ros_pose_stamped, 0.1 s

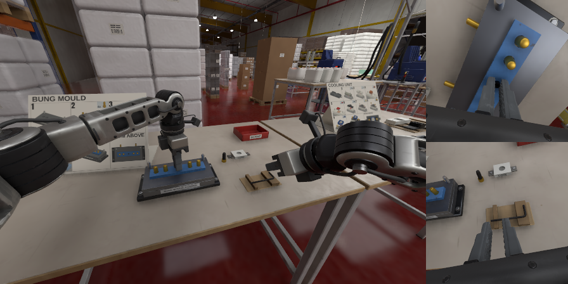R 465 -205 971, 72 20 -67, 27 -96 0, 18. L 566 71 918, 0 0 -100, -91 -42 0, 9. Base. Head -5 27. Camera 131 -8 1220, 89 -8 -45, -9 -100 0
right_pose: {position: {x: 0.4647, y: -0.2055, z: 0.9713}, orientation: {x: -0.905, y: -0.125, z: -0.404, w: 0.054}}
right_gripper: {position: 0.0179}
left_pose: {position: {x: 0.5658, y: 0.0711, z: 0.9185}, orientation: {x: 0.844, y: -0.537, z: 0.002, w: 0.001}}
left_gripper: {position: 0.0088}
base: {forward: 0.0000, left: 0.0000, turn_left: 0.000}
head: {pan: -0.087, tilt: 0.467}

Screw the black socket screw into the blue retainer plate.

right_pose: {position: {x: 0.4647, y: -0.2054, z: 0.9713}, orientation: {x: -0.905, y: -0.125, z: -0.404, w: 0.054}}
left_pose: {position: {x: 0.5663, y: 0.0711, z: 0.9185}, orientation: {x: 0.686, y: -0.728, z: 0.001, w: 0.002}}
left_gripper: {position: 0.0000}
base: {forward: 0.0000, left: -0.0001, turn_left: 0.000}
head: {pan: -0.088, tilt: 0.467}
